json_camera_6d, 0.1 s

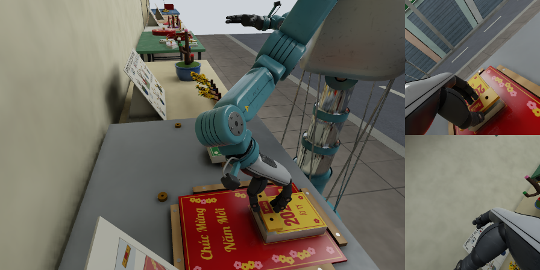R 165 -512 1024, -60 40 -69, -80 -34 50, 96, tips 15 -12 123, 21 106 124, 4 106 125. L 138 153 495, 1 86 51, -99 8 -12, 26, tips 15 -27 124, 24 -67 125, 6 -67 125. Base. Camera 459, 0 -84 -54
{"right": {"position": [0.165, -0.512, 1.024], "rotation": [0.031, -0.852, -0.523, -0.798, -0.336, 0.500], "gripper": 0.096, "thumb": [0.015, -0.012, 0.123], "index": [0.021, 0.106, 0.124], "middle": [0.004, 0.106, 0.125]}, "left": {"position": [0.138, 0.153, 0.495], "rotation": [0.146, 0.505, -0.851, -0.989, 0.080, -0.122], "gripper": 0.026, "thumb": [0.015, -0.027, 0.124], "index": [0.024, -0.067, 0.125], "middle": [0.006, -0.067, 0.125]}, "base": [0.000, 0.000, 0.000]}

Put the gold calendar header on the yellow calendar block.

{"right": {"position": [0.165, -0.512, 1.024], "rotation": [0.031, -0.852, -0.523, -0.798, -0.336, 0.500], "gripper": 0.096, "thumb": [0.015, -0.012, 0.123], "index": [0.021, 0.106, 0.124], "middle": [0.004, 0.106, 0.125]}, "left": {"position": [0.138, 0.157, 0.498], "rotation": [0.146, 0.505, -0.851, -0.989, 0.079, -0.123], "gripper": 0.011, "thumb": [0.016, -0.037, 0.122], "index": [0.023, -0.062, 0.124], "middle": [0.006, -0.062, 0.123]}, "base": [0.000, 0.000, 0.000]}
